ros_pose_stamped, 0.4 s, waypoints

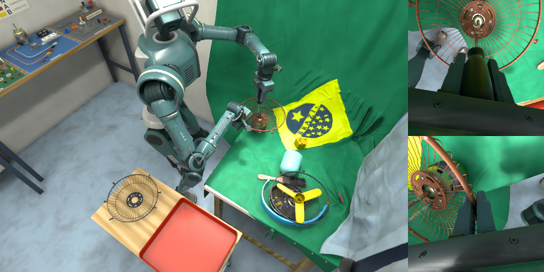R 399 -43 848, 30 33 -89, -61 -65 -45, 5. L 456 32 989, 0 0 -100, 44 -90 0, 29. Base. Camera 340 -892 1820, -12 61 -78, 99 15 -4
right_pose: {position: {x: 0.3993, y: -0.0425, z: 0.8482}, orientation: {x: -0.905, y: 0.359, z: -0.081, w: 0.215}}
right_gripper: {position: 0.0050}
left_pose: {position: {x: 0.4564, y: 0.0316, z: 0.9890}, orientation: {x: 0.974, y: 0.225, z: -0.001, w: 0.000}}
left_gripper: {position: 0.0295}
base: {forward: 0.0000, left: 0.0000, turn_left: 0.000}

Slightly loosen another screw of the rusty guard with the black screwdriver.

right_pose: {position: {x: 0.3983, y: -0.0420, z: 0.8491}, orientation: {x: -0.903, y: 0.358, z: -0.085, w: 0.222}}
right_gripper: {position: 0.0000}
left_pose: {position: {x: 0.4632, y: 0.0266, z: 0.9910}, orientation: {x: 0.981, y: -0.193, z: -0.001, w: 0.004}}
left_gripper: {position: 0.0000}
base: {forward: -0.0003, left: 0.0001, turn_left: 0.000}
